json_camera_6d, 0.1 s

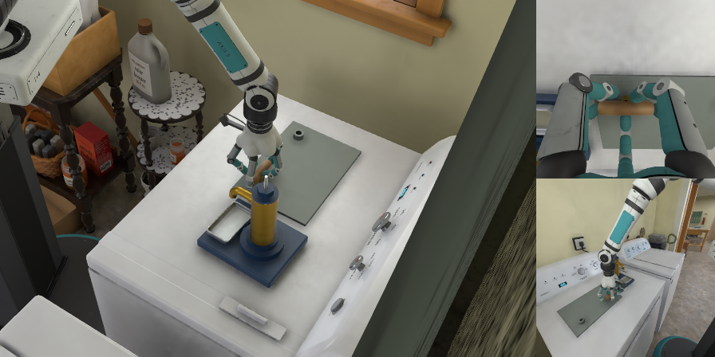R -26 -20 1588, -5 68 73, 100 -3 9, 51, tips 0 -29 140, 21 -7 138, 33 35 146, -14 19 138, -43 -20 146. Base. Camera 1190, 5 -68 -73
{"arm": {"position": [-0.026, -0.020, 1.588], "rotation": [-0.084, -0.734, 0.674, 0.995, -0.030, 0.091], "gripper": 0.051, "thumb": [0.000, -0.029, 0.140], "index": [0.021, -0.007, 0.138], "middle": [0.033, 0.035, 0.146], "ring": [-0.014, 0.019, 0.138], "little": [-0.043, -0.020, 0.146]}, "base": [0.000, 0.000, 0.000]}

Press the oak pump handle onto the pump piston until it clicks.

{"arm": {"position": [-0.027, -0.020, 1.588], "rotation": [-0.084, -0.734, 0.674, 0.995, -0.030, 0.091], "gripper": 0.068, "thumb": [0.000, -0.045, 0.147], "index": [0.042, -0.014, 0.147], "middle": [0.027, 0.035, 0.147], "ring": [-0.027, 0.038, 0.147], "little": [-0.042, -0.014, 0.147]}, "base": [0.000, 0.000, 0.000]}
